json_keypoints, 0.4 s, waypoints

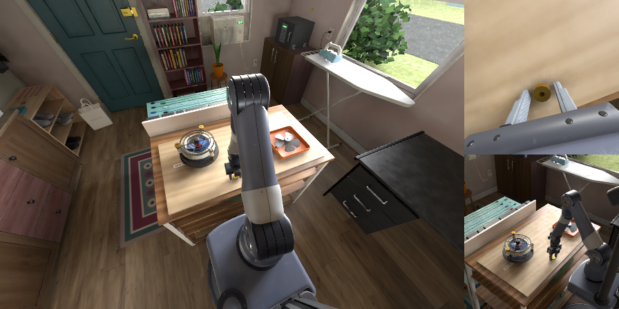R 413 -58 29, 0 0 -100, -17 -99 0, 45. Base. Head -22 52. Camera 11 125 797, 57 -23 -79, -37 -93 0
{"arm": {"points": [413.3, -57.9, 148.9, 418.7, -25.6, 29.0, 407.8, -89.5, 28.8]}, "base": [0.0, 0.0, 0.000], "head": [-0.383, 0.907]}

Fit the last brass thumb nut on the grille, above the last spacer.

{"arm": {"points": [414.0, -58.1, 149.3, 418.9, -29.8, 29.4, 409.3, -85.8, 29.2]}, "head": [-0.380, 0.904]}
